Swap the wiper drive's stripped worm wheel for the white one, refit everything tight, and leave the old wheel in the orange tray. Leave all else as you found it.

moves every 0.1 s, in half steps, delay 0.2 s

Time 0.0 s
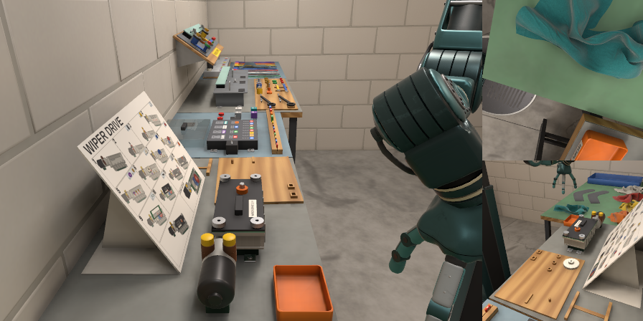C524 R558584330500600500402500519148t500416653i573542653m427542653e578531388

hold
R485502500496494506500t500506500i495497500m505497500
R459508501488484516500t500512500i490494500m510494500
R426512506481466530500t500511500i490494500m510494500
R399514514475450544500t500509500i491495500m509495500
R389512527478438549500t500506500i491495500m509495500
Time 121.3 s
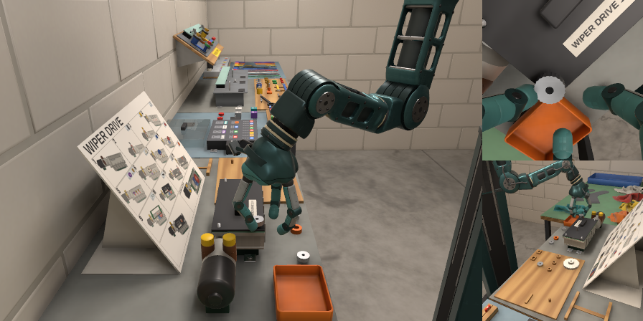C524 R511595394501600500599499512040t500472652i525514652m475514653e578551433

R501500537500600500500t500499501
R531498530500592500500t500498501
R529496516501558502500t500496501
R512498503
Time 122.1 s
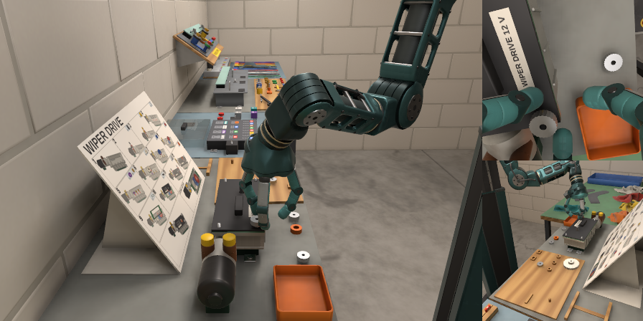C524 R511594400500600500572500430040t500472652i525514652m475514653e574549429

R506500480500540500500
R509500461500568500500
R499498474500516500500
R489500500499444498500
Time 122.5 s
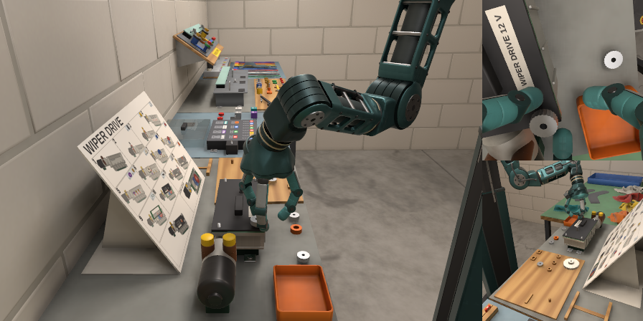C524 R511595399500600500564500423040t500472652i525514652m475514653e572548427

R485500506497408499500t500501500
R487498499498398501500
R496500491498398501500t500504499
R506500489498398501500t500505499
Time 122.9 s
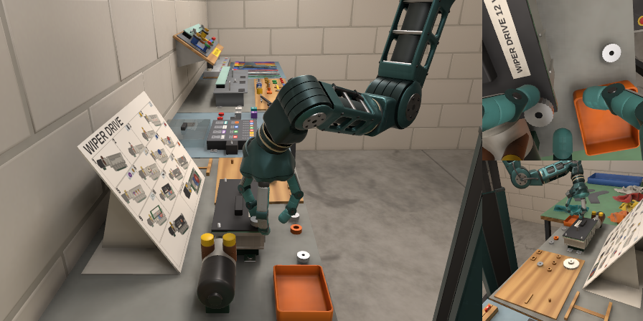C524 R510595397501600500583499445043t500468653i525514652m475514653e575550429

R516500493498398501500t500507498
R523500498499412503500t500509498
R504500489499480503500t500510498
R479500483498552501500t500509498
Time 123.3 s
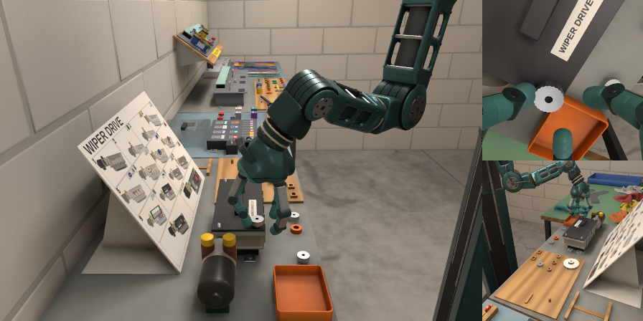C524 R510595396501600501600499506044t500466654i525514652m475514653e580552434

R466500502500590500500t500507498
R469500529500598500500
R499500538500598500500t500500499
R532498528500598500500t500499500
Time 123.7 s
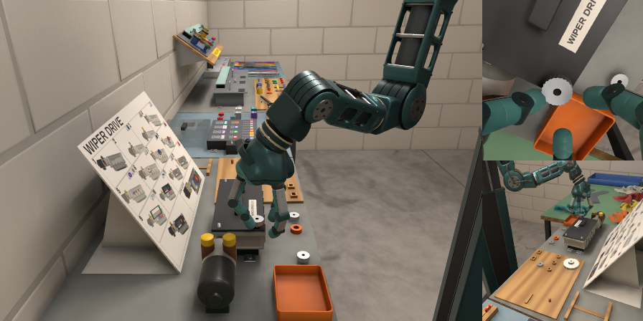C524 R508595394500600500599499486038t500475652i525514652m475514653e576550431

R534496494503598501500t500496501
R520498467503586501500
R499500474502518499500t500497501
R488502497499444498500
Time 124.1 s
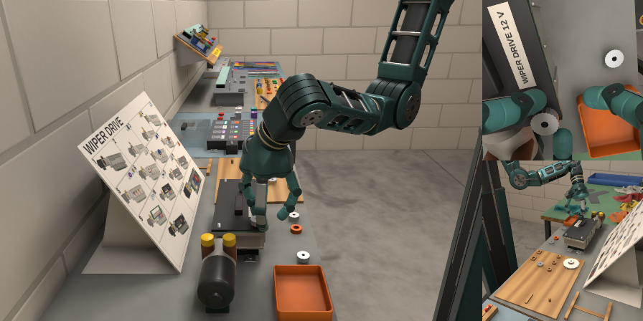C524 R512594398500600500557500418039t500473652i525514652m475514653e570547424

R485500505497406499500
R489498500498398501500
R497498493498398501500t500504499
R505500487498396501500
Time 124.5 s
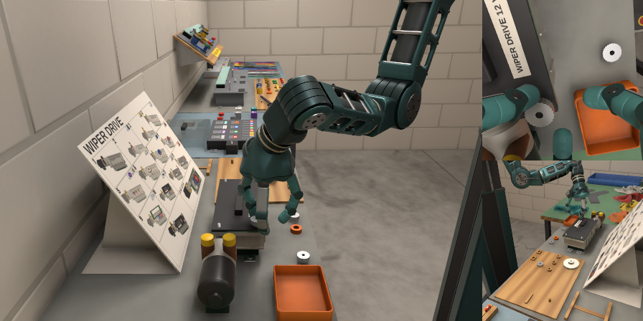C524 R510595397501600500578500437043t500468653i525514652m475514653e573549427

R516500491498396501500t500506498
R522500495496410502500t500508498
R505500487498480501500t500510497
R480500480498554501500t500510497
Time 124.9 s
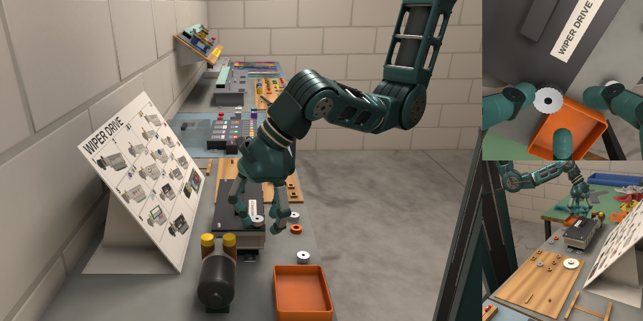C524 R511595396501600501599499514044t500466654i525514652m475514653e581552436

R467498499498590501500t500508498
R471498528501598502500
R501500537502598499500t500500501
R531500526500598500500t500499500
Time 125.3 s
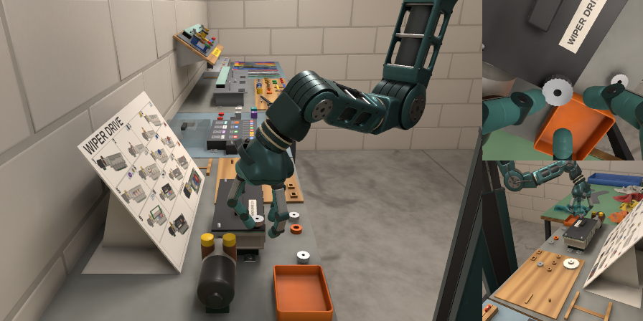C524 R507594395500600500597500477038t500475651i525514652m475514653e575550430

R532498493501598502500t500497501
R519498468501586502500t500496501
R501500473502518499500
R490502498501444497500
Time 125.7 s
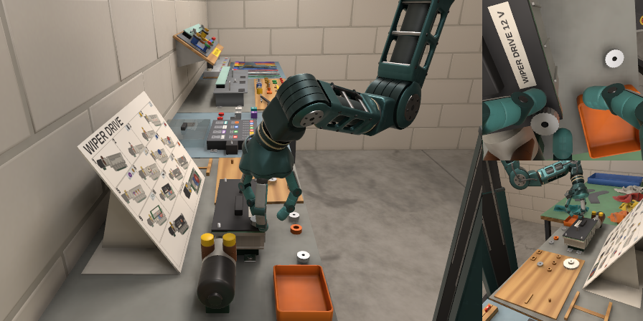C524 R511595399500600500564500423039t500474652i525514652m475514653e572548427

R487500506497406499500
R487498499496398500500
R496498491498396501500t500504499
R506500489498396501500
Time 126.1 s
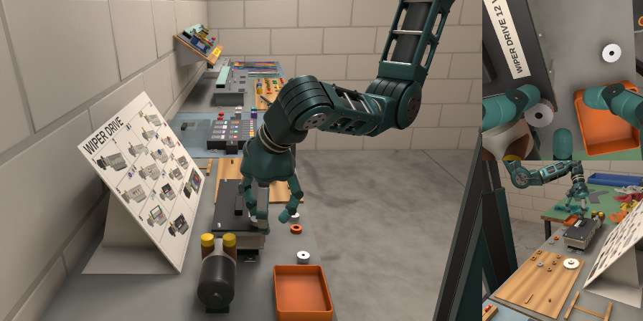C524 R510595397501600501578500437043t500468653i525514652m475514653e573549427

R517502495498398501500t500506498
R523500498498412501500t500508497
R504500489498480501500t500509497
R479500483498554501500t500508498
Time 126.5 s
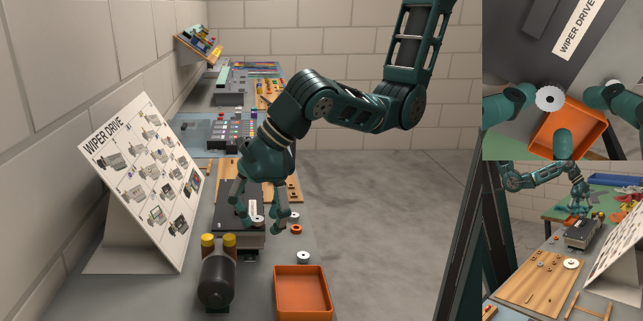C524 R510594396501600500600499506044t500466654i525514652m475514653e580552435

R464500503501590502500
R468500527501598502500t500502500
R500500535500600500500t500501500
R532498528500592500500t500498500
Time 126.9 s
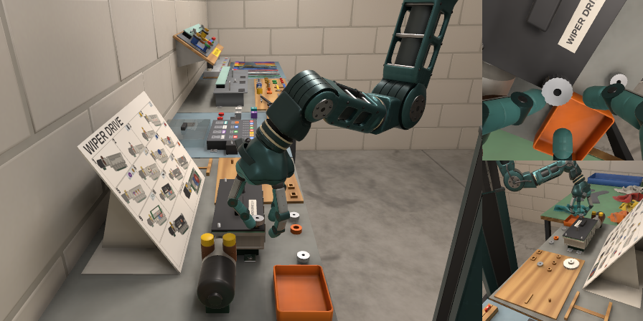C524 R507594395500600500597500477038t500475651i525514652m475514653e575550430

R531496515501558502500t500496501
hold
hold
hold
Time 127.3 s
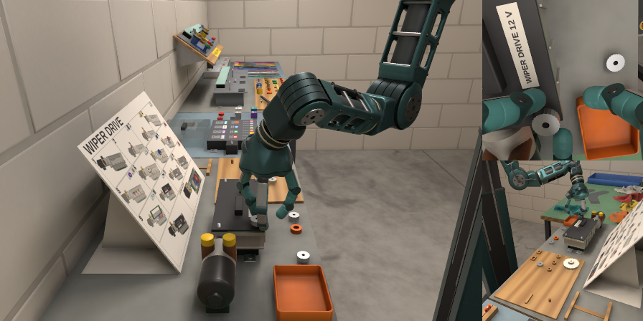C524 R511594400500600500573500431039t500474651i525514652m475514653e574549429

hold
hold
R482500495500522500500
R465500489500540500500
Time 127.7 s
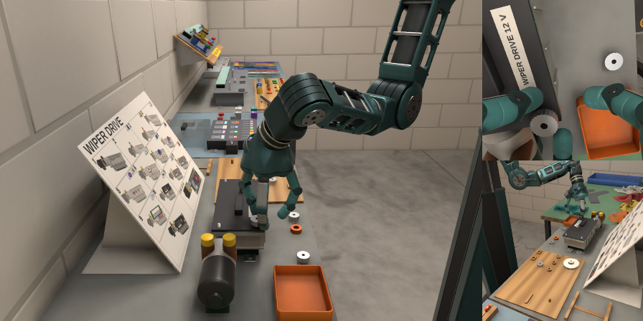C524 R511594400500600500572500430040t500472652i525514652m475514653e574549429

R467500490500530500500
hold
hold
hold
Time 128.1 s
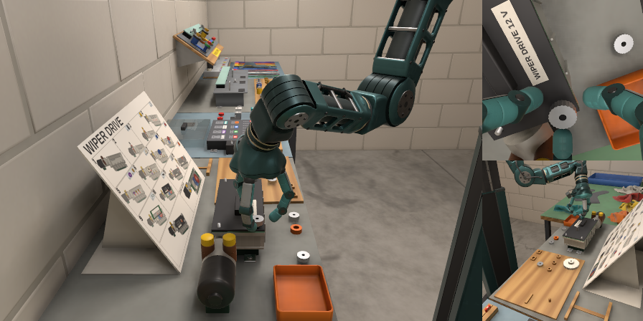C524 R506594399500600500558500418040t500472652i525514652m475514653e567546424

hold
hold
R499500498
hold
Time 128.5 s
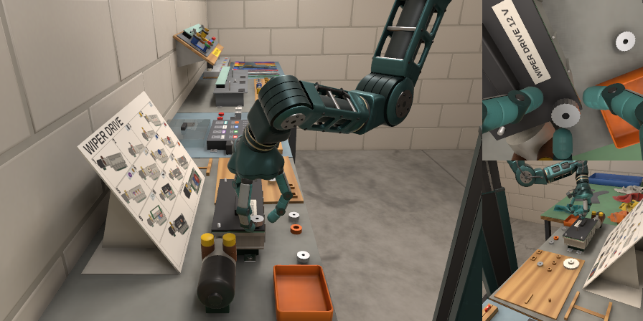C524 R506594399500600500557500418040t500472652i525514652m475514653e567546424

R501500497
R502500499
hold
hold
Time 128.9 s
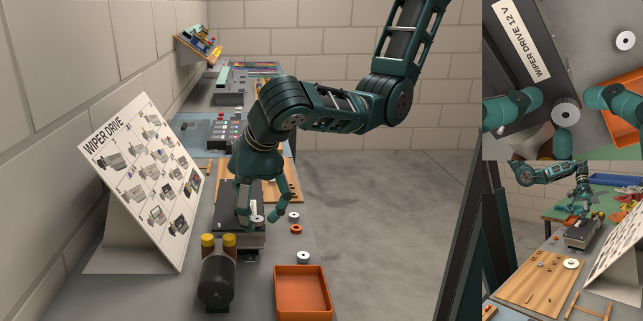C524 R505594398500600500557500418040t500472652i525514652m475514653e567546424

Rt500504500i496498500m505497499
hold
Rt500504500i496498500m505497499
Rt500504500i496498500m504498500
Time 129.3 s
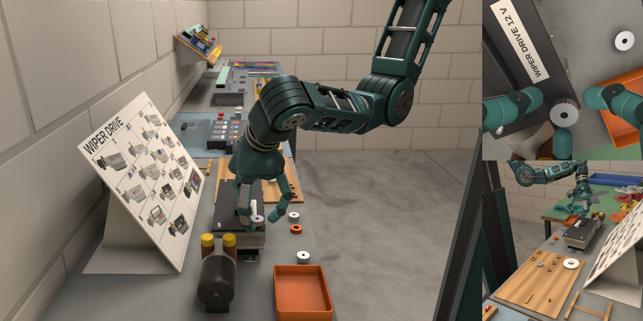C524 R506594398500600500557500418039t500473652i524514652m476514653e567546424

Rt500504500i496498500m504498500
Rt500504500i496498500m504498500
Rt500504500i496498500m499500500
Rt500504500i499500500m499500500
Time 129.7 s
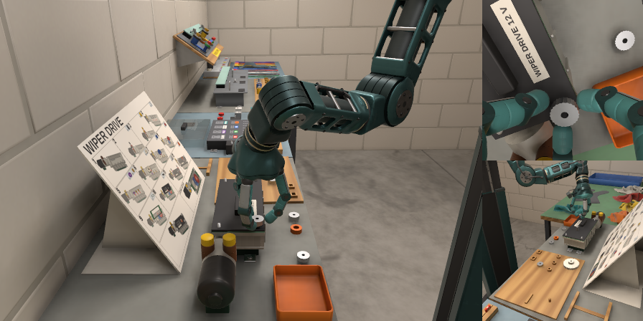C524 R506594398500600500557500418026t500479652i519511652m481511653e567546424

Rt500504501
Rt500502501
Rt500504498i492496497m507496497
Rt500507495i487493494m512493494
R500498500t500509495i485491493m515492493
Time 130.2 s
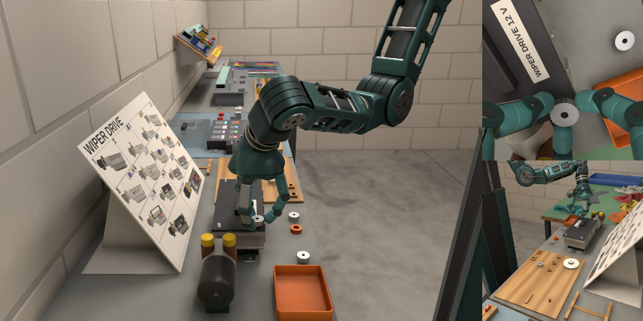C524 R506594398500600500557500418023t500483653i518510653m481511653e567546424

R500494500t500510494i484491491m515491492
hold
Rt500512494i483490491m517490491
Rt500514493i481489489m519489489
R500496500t500514493i480488488m521488488
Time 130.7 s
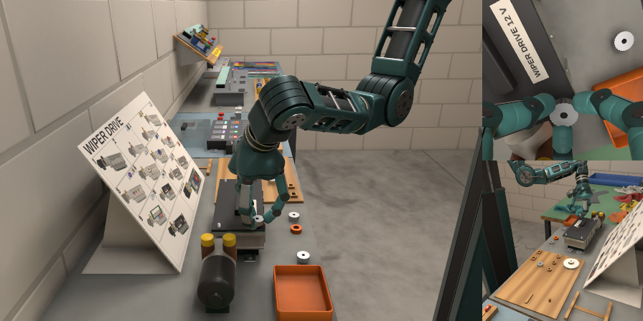C524 R506594398500600500557500418020t500484651i516509652m482510652e567546424

hold
R507494506t500514493
R519486513
R543484529
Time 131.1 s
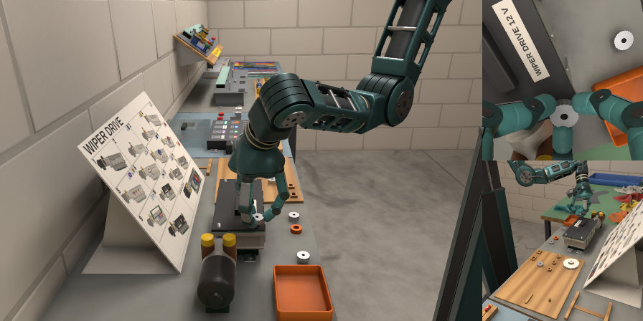C524 R506594398500600500557500418019t500485651i516509652m482510652e567546424

R571490547500502500500
R588508560
R588532560500502500500
R566556545
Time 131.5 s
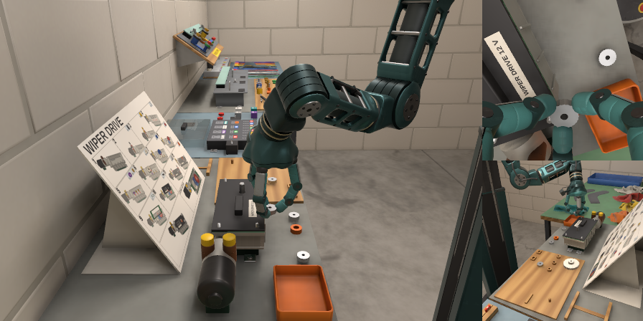C524 R514591404500600500557500418019t500485651i516509652m482510652e575550430

R534578522
R510586507501502497500
R500584500
R497566499500500500500
